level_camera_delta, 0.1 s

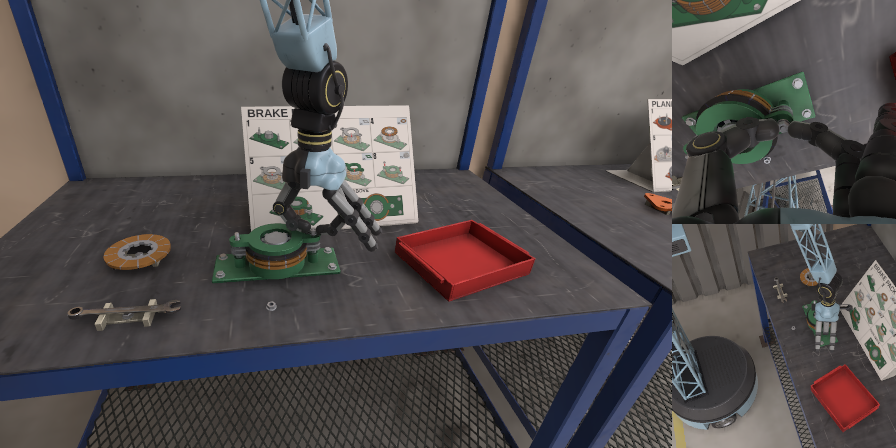R -31 371 630, 0 100 0, 98 0 -22, 10, tips 0 -18 157, 30 121 160, 0 15 159, -30 121 160. Base. Camera 447, 2 49 87, 100 -4 0

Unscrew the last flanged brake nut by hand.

R500499500500450500490t500504498i500492506m500493497r500492506 B500500500
